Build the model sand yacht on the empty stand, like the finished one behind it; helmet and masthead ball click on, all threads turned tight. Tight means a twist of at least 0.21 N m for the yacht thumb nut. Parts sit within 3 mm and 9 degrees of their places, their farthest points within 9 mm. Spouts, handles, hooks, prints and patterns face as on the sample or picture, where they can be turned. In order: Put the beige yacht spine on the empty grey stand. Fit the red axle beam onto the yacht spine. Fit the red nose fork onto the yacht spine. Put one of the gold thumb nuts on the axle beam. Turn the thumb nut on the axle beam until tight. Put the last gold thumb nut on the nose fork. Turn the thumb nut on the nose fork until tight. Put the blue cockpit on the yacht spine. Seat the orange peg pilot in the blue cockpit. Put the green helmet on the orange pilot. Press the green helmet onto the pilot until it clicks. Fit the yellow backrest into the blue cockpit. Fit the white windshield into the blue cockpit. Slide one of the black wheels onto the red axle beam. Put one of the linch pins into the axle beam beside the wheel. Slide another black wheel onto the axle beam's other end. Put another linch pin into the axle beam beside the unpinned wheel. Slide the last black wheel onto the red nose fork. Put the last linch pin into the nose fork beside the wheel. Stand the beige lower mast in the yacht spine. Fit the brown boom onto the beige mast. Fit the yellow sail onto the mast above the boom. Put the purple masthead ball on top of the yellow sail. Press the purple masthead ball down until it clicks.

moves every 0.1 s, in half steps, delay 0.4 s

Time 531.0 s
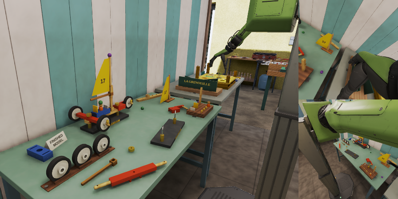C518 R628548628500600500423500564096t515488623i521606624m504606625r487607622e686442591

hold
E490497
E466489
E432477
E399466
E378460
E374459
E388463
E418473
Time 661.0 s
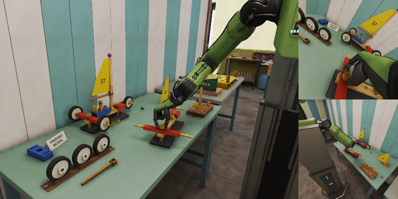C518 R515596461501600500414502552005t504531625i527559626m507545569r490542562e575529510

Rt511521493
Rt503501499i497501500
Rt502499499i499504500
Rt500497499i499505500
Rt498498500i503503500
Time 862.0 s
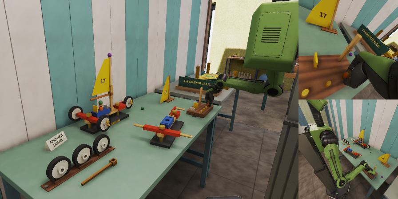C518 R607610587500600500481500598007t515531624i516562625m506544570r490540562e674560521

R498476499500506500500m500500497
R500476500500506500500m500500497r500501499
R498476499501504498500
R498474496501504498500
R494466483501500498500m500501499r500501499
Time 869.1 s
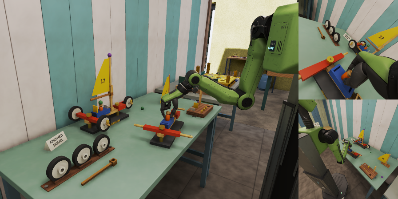C518 R523591481496600501400496501008t515531624i516563625m506545563r490543556e617570490

hold
R500502500
hold
hold
Rt501506499i500494499
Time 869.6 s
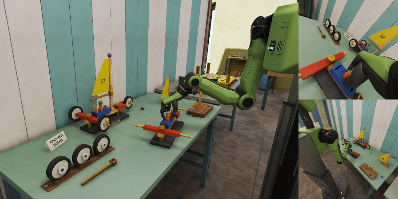C518 R523593481496600501400496501008t515531624i516563625m506545563r490543556e618570490

Rt500499500i500499500
Rt500498500i500501500
Rt500497500i501502500
Rt500497500i500504500
Rt500492500i500507500m500499503r500499502
Rt500490500m500499506r500499505
Rt500490501i499504500r500499506
Rt500495500i499502500m500500506r500499506
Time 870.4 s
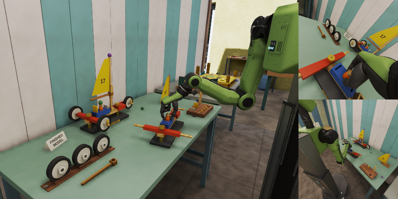C518 R523594481496600501400496501011t515529624i516565625m506545563r490543556e618570490

Rt500500501m500500505r500499505
Rt500502500m500499504r500499504
Rm500499503
Rm500500502
hold
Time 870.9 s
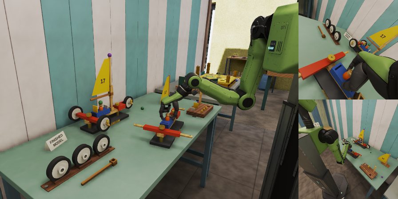C518 R523594481496600501400496501024t515519624i515572625m506544569r490541562e618570490

hold
R500482500
R500464500
R498444501500502500500
R490436507499504498500
R464448527501512498500
R439470549501520496500
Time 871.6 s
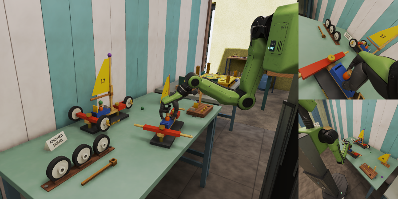C518 R523593481496600501400496501022t515521624i515572625m507544574r490540566e618570490

R427492565503524495500
R430504568501524496500
R442508565501524498500
R455508559502520499500
R468506547502514499500
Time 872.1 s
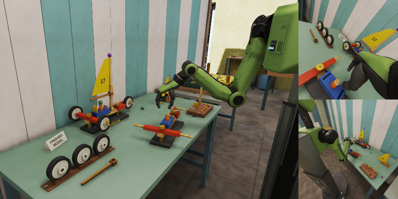C518 R516580486497600501400497509022t515521624i515572625m507544574r490540566e606567494

R479504533500510500500
R489502518500506500500
hold
hold
hold
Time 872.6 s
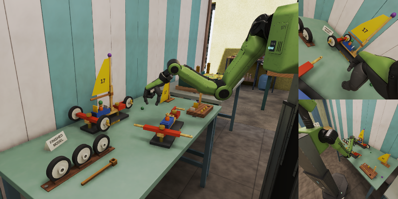C518 R502582502501600502404500528022t515521624i515572625m507544574r490540566e593561503

Rt500499500i500502500m500500501
Rt500492502i501510502m499501512
Rt500481502i503521502m498513534
Rt500473499i507526499m498542546
Rt500476497i506520498m499554537
Ri506513497m502548516
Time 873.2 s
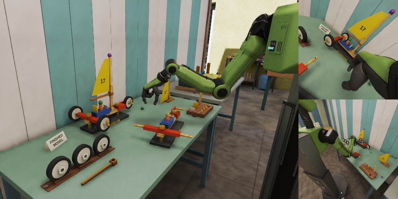C518 R501582504501600502405500530023t515521624i515573625m507544574r490540566e592560504

R500500500m502526502
Rm502511499
hold
B504500496
B515500482
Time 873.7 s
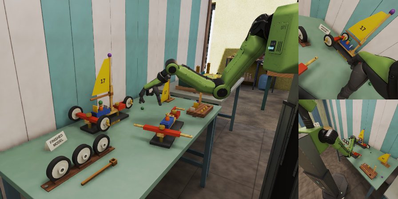C518 R501582504501600503405500530095t515490624i522603625m505595626r490540566e592560504

B530499463
R494504502500500500500 B543498446
R495506504 B550497438
B549497440
B543498448
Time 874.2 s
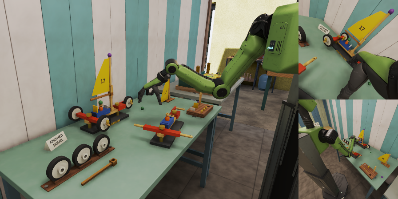C518 R500581506501600503405500532096t515488623i524606624m507606625r490540566e591560505

B531499463
B515499481
R501496497
hold
R503496498
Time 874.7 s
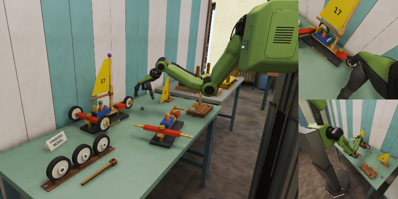C518 R491582537501600503414500550096t515488623i524606624m507606625r490540566e581560516

hold
hold
hold
hold
hold
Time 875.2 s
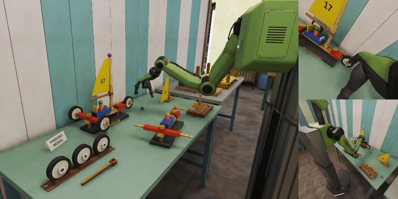C518 R491581541501600502415500553096t515488623i524606624m507606625r490540566e579560518

hold
R495506515500504500500t500502501i500498501m500497500
R491514531500508500500t500510501i500489501m500489500
R486522550500514500500t500511501i500488501m500487500
R484528566500518500500t500513501i500488500m500488500
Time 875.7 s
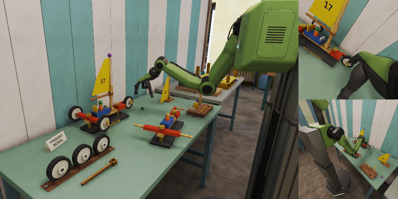C518 R491582541501600502415500553096t515488623i524606624m507606625r490540566e579560518

R485536579500522500500i500489499m500488500
R488540589498524501500i500488500m500488500
R495544589499524503500i500488500m500488500
R501544588499522503500t500501498i500489500m500489500
R505546574499518503500t500506499i500495500m500495500
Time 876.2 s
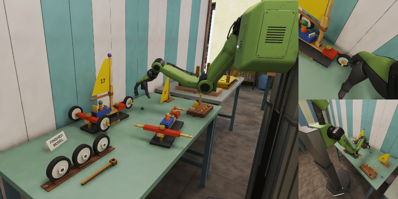C518 R488586551502600502421500561080t515499624i524593625m507593625r490540566e577558522

R507544559499512503500t500509499i500496500m500496500
R509538534501506502500t500511500
R507530519t500501500
R504516507t500504500i500496500m500497500r500500499
R501506502500500500500t500505500i499500500m499500500r500500501
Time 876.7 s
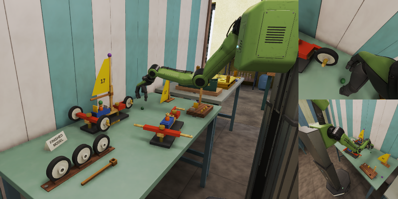C518 R487598573501600500435501576055t515506625i524576625m507576625r490540566e573552530

Ri500498500m500498500r500500499
Rt500503500i500502500m500501500r500500501
R500500500t500501500
R502514499
R500532500500498500500
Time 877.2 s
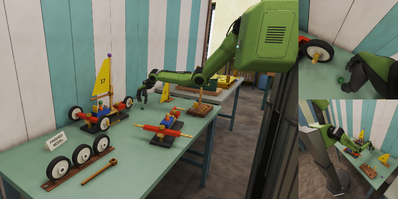C518 R488605578500600500437500577042t515516624i524572625m506573625r490540566e572551531

R500546500500496500500
R500550500501494502500
R502542499501494502500
R502530499500496500500
R499514498
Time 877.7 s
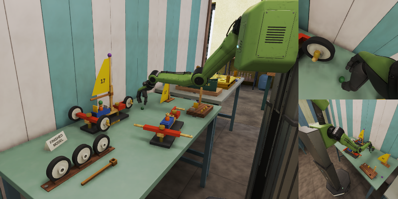C518 R488608578500600500436500577040t515519624i524574625m506574625r490540566e572551531

hold
R500500500
hold
hold
Rt500501500
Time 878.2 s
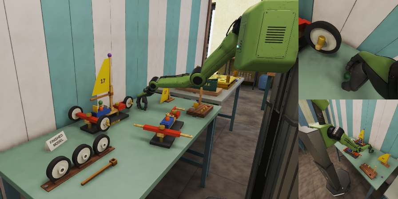C518 R488617578500600500433500574040t515519624i524574625m506574625r490540566e569550529

hold
R499500503
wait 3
Rt500505500i500496500m500496500
R502502499i500495500m500495500
Rt500505500i500495500m500495500
Rt500502500i500499500m500499500
Rt500507499i500498500m500498500r500500498
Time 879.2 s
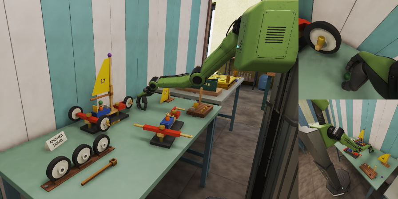C518 R488617578500600500433500574040t515519624i524574625m506574625r490540566e569550530

Rt501511498i499496499m500496499r500500497
Rt501513497i499494499m500495498r500500497
Rt501509498i500495499m500495499r500500497
Rt500506498i500496499m500496499r500500497
Rt500505499r500500497
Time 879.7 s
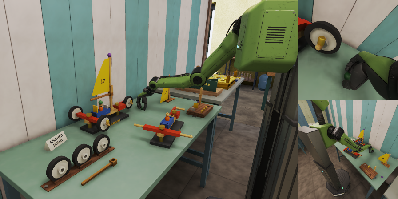C518 R488617578500600500433500574028t515525624i524569625m506568625r490540565e569550529

Ri500497500m500496499r500500497
Rt500505499r500501497
Rt500506499i500497500m500496499
Rt500507498i499496499m500495499r500501498
Rr500501498
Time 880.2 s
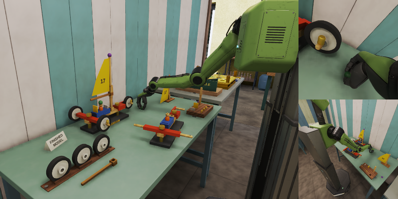C518 R488617578500600500433500574016t516533623i523564624m506565624r490540561e569550530

Rt500508498
Rm499495498r500501499
R500496500
R500488500500502500500
R500478500
R500468500500502500500
R500464500502502499500
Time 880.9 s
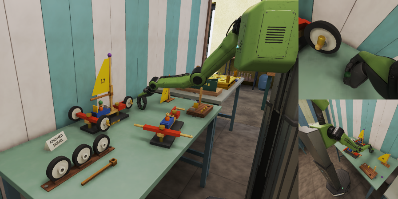C518 R488617578500600500433500574016t516533623i523563625m507564625r490542556e569550530

R500464500502502499500
R500474500500502500500
hold
hold
hold
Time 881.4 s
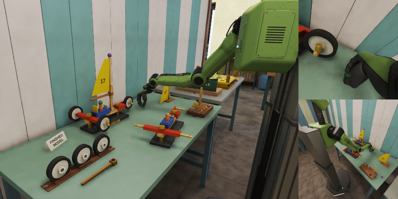C518 R488612578500600500434500575016t516533623i523563625m506564625r490543556e571551530

B496500501
B486500503
B471500504
B457500501
B447501500
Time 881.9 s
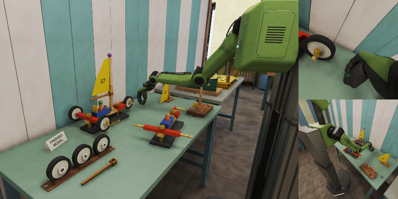C518 R488608578500600501435499576016t516533623i523563625m506564625r490543556e572551531

B441501503
B439501505
B442501507
B449501506
B460501505
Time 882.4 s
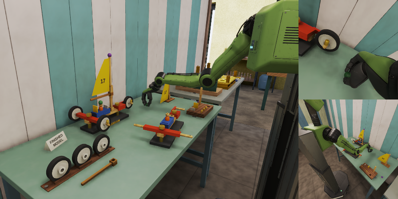C518 R500608571500600501433500574016t516533623i523563625m506564625r490543556e585551526

B474501503
B489502502
hold
hold
hold
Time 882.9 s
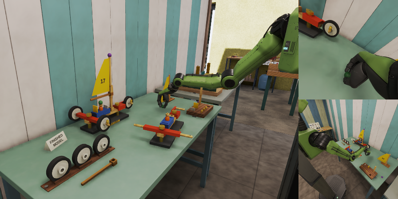C518 R525607563500600501431499572016t516533623i523563625m506564625r490543556e611551521

hold
hold
hold
hold
hold
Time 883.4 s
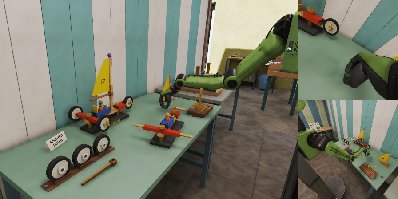C518 R527608562500600501431500572016t516533623i523563625m506564625r490543556e614551521

hold
R495496482499496498500 B500500500
R487494462499490498500
R479488437498482496500
R477482415498478496500
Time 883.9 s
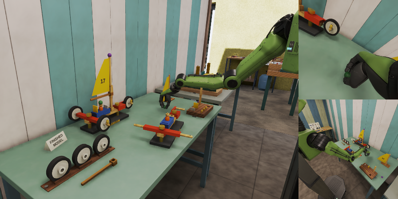C518 R526608562500600501430499572016t516533623i523563625m506564625r490543556e614551520

R477476402498474496500
R477474395498472496500
R480470391498470496500
R484466389498470496500
R488462389499468498500
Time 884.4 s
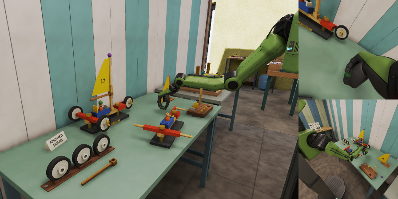C518 R523605550502600500423502563016t516533623i523563625m506564625r490543556e613553515

R492460392497468499500
R499458393498468501500t499508498m501495499
R503454393498468501500
R509452394499468503500
R512452397499468503500
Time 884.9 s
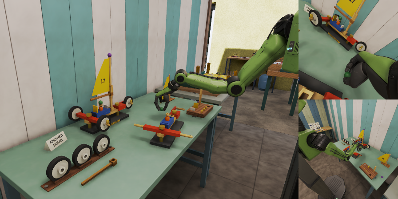C518 R519597522505600500408504540016t516533623i523563625m506564625r490543556e611557503

R517458406499468503500
R517468419500472504500
R514486439499480503500
R511502461499488503500
R505506479
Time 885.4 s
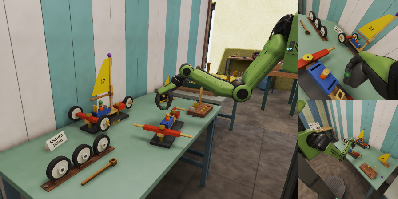C518 R520586497503600500401503514016t515533624i523563625m507564625r490543556e612560487

R501504493498498501500
R499500498
hold
R500500500
R500506500t501509497m499494497
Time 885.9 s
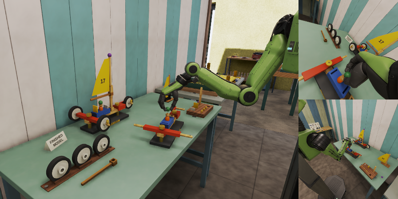C518 R523582481500600500400500494016t515533624i523563625m507564625r490543556e614561478

R501512497
hold
R500504500
R500500500500500500500
hold
hold
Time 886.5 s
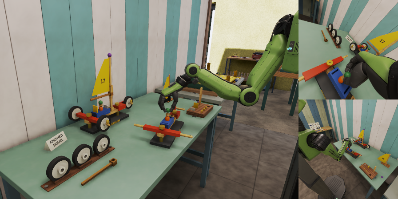C518 R523583481500600499400500494015t516533623i523563625m506564625r490543556e615561478

R498500501
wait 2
R500502500
hold
R500504500
R500504500
R501504502
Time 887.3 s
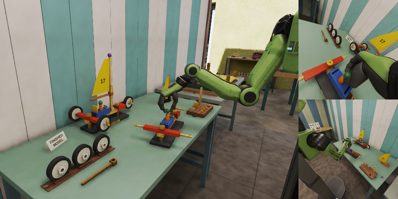C518 R523583481500600500400500494015t516533623i523563625m506564625r490543556e615561478

R501506502
R500506500
hold
hold
R500502500
R502498499
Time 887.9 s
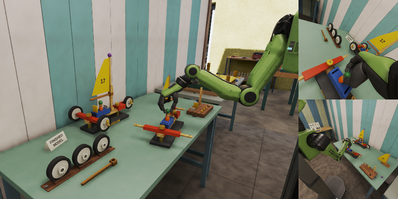C518 R523584481500600500400500495015t516533623i523563625m506564624r490543556e615561478

R502496499
hold
R500500500
hold
hold
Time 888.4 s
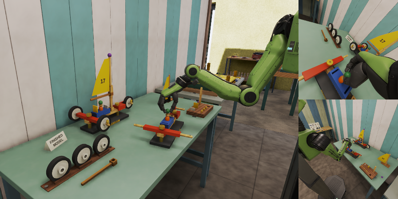C518 R523584481500600500400500494015t516533623i523563625m506564624r490543556e615561478

R500502500
R500504500
R500504500
R500504500
R500504500
hold
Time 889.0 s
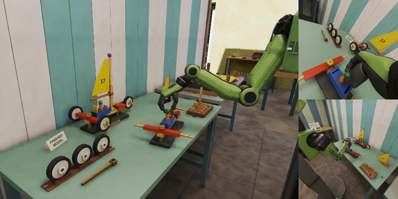C518 R523584481500600500400500494015t516533623i523563625m506564624r490543556e615561478

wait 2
R500502500
R500504500
hold
Rt500507498i500497500m500496499
Rt500502500i500499500m500499500
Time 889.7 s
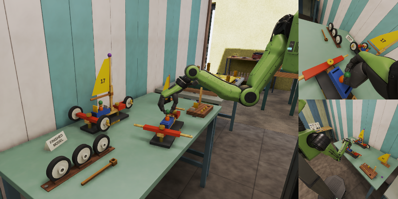C518 R523585481500600500400500494015t516533623i523563625m506564624r490543556e615561478

Rt500499500i500501500m500501500
Rt500498500i500502500m500502500
Rt500497500i500504500m500503500
Rt500496500i500505500m500504500
Rt500492500i500506500m500506500r500498504
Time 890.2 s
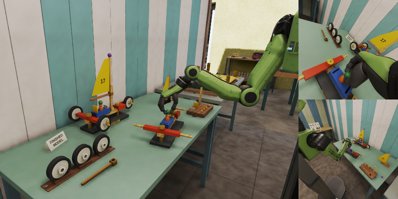C518 R523585481500600500400500494016t516533623i523563625m506564625r490543556e615561478

Rr500499505
Rt499494500i500503500r500499505
Rr500499506
hold
hold
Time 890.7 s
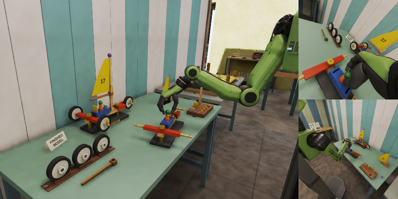C518 R523585481500600500400500494027t516527624i523569625m506569625r490542557e615562478

R500484500m500501500
R501466502r500500501
R512452510501502502500
R526450520500506504500
R550462533501512506500
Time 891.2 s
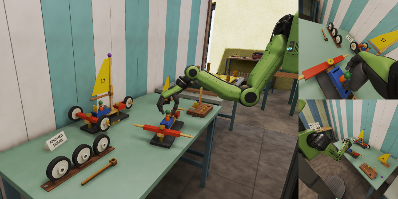C518 R523585481500600500400500494036t515522624i523572625m506572625r490540565e615562478

R572474539503516510500
R586484541504516512500
R592486538504516512500
R593484533504514512500
R592482525504512512500
